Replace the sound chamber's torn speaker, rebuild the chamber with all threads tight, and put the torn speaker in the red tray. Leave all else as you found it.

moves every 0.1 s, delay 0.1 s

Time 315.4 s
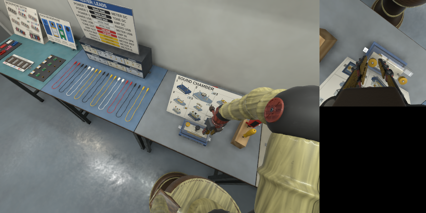C562 R578718321500600500405500470037e565556273

R500499498500445500500
R500499498500445500500
R500498498500445500500
R501498499500446500500
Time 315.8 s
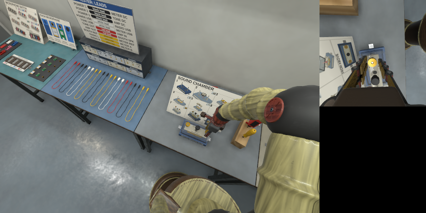C562 R578719321501600500457500410037e565556273

R501498499500446500500
R500499499499445500500
R500499499499445500500
R500498499500445500500
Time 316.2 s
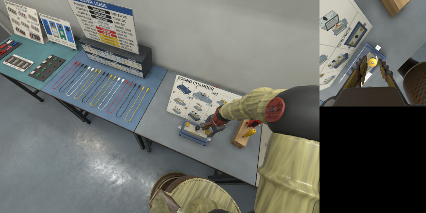C562 R578718321500600500538500407037e565556273

R500498499500445500500
R500498498500446500500
R500499498500446500500
R500498499500445500500
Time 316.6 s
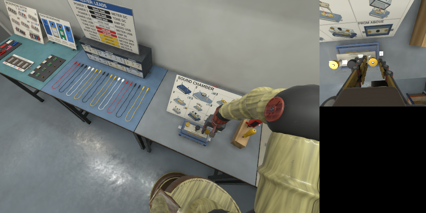C562 R578718321500600500594500465037e565556273

R500498499500445500500
R500498499500446500500
R500499498500446500500
R500499498500445500500
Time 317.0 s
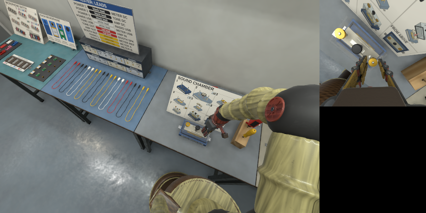C562 R578718321500600500589500545037e565556273

R500499499500445500500
R500498499500445500500
R500498499500445500500
R500498499501446500500
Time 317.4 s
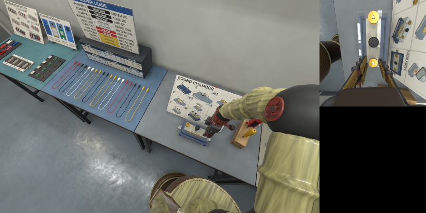C562 R578719321500600499526501596037e565556274

R500498499501446500500
R501498498500445500500
R500499498500445500500
R500499499500449500500
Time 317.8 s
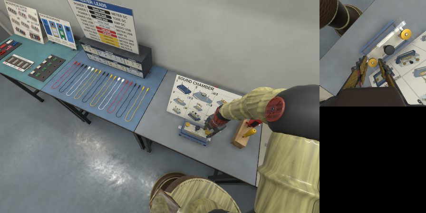C562 R578718321500600500447500585037e565556273

R500498499500468500500
hold
hold
hold
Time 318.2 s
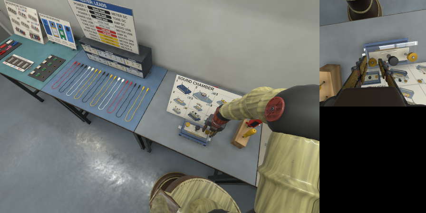C562 R578718321500600500413500549037e565556273

R500499498500500500486
hold
hold
R500498499
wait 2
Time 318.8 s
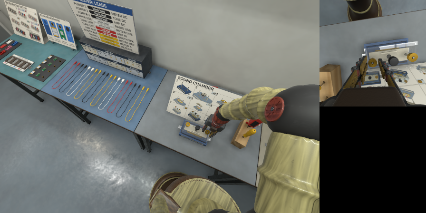C562 R578719321500600499413500550036e565556273

hold
hold
hold
R500498499500500500494
R500498499500513500500
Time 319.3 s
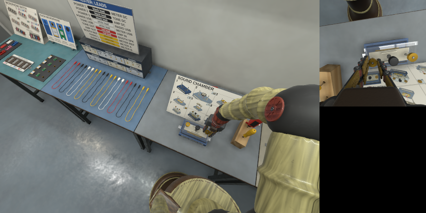C562 R578719321500600499413500550028e565556274

R500498499501535500500
R500498499501549500500
R500498499500554500500
R501498499500555500500
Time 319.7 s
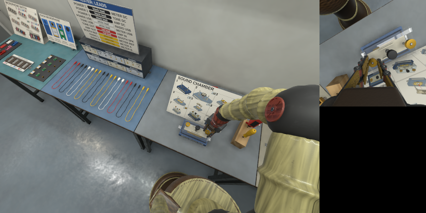C562 R578719321500600500443500582028e565556273

R501498498500555500500
R501498498500554500500
R500498498500554500500
R500498497500555500500
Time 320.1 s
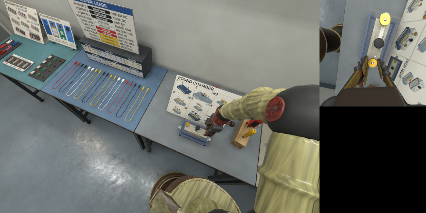C562 R578719321500600500522500598028e565556273

R500498497500555501500
R500498497500555501500
R500498497500555500500
R499498497500555500500
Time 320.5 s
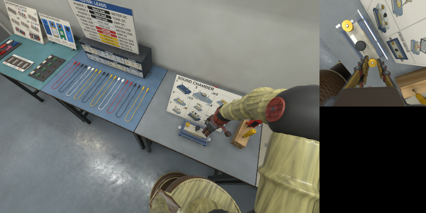C562 R578719321500600501587500550027e565556273

R499498497500555500500
R499498497500554501500
R499498497500554501500
R499498497500555501500
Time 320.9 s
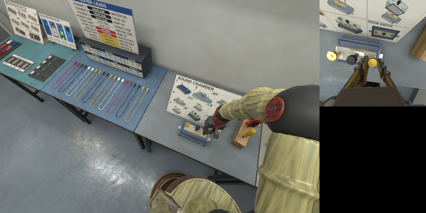C562 R578719321501600501595500470027e564556273

R498498498500555501500
R498498498500555501500
R498498498500555501500
R499498498500555501500
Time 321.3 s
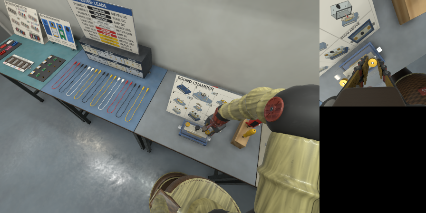C562 R578719321501600500542500409027e564556273

R499498499501554501500
R499498499501554500500
R499498499500555500500
R499498499501555501500
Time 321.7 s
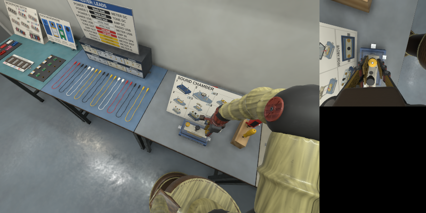C562 R578719321501600500462500407027e564556274

R500498499501555501500
R500498499500555500500
R500498499500555500500
R500498499500542500500
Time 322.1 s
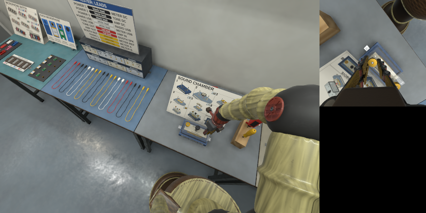C562 R578719321500600499406500466027e565557274

R501498498500520500500
hold
hold
R501498498500500500510
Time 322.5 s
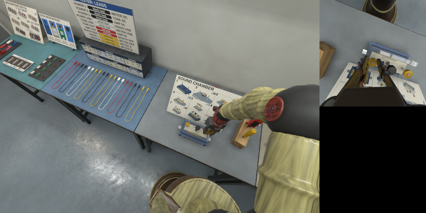C562 R578719321500600499400500504027e565557274

hold
hold
hold
hold
hold
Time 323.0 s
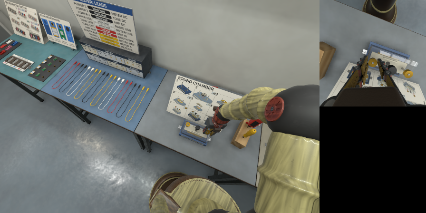C562 R578719321500600499400500504035e565557273

R499498499501496500500
R499498499501477500500
R500499499500456500500
R500499499500447500500
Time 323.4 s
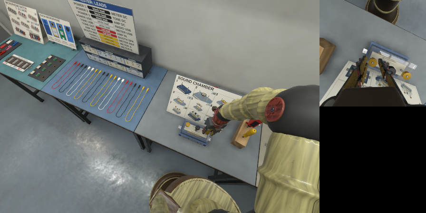C562 R578719321500600500401500489037e565556273

R500498499500446500500
R500498498500445500500
R500498498500445500500
R501499498500446500500
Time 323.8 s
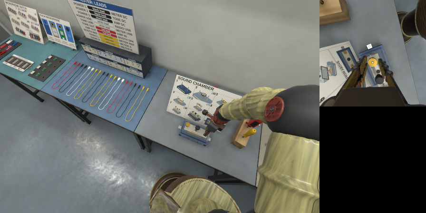C562 R578719321500600500440500420037e565556273

R501499499500446500500
R500498499500445500500
R500498499500445500500
R500498498500445500500
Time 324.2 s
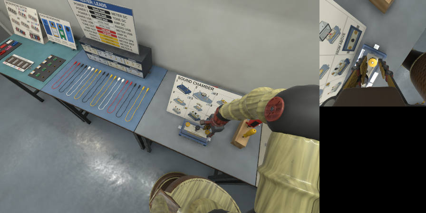C562 R578719321500600500518500402037e565556273

R500499498500445500500
R500498499500446500500
R500498499500446500500
R500498499500445500500
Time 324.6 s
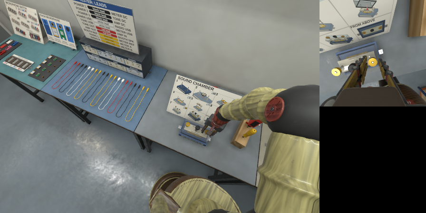C562 R578719321500600500585500447037e565556273

R500499498500445500500
R500499499501445500500
R500499499501446500500
R501498498500446499500
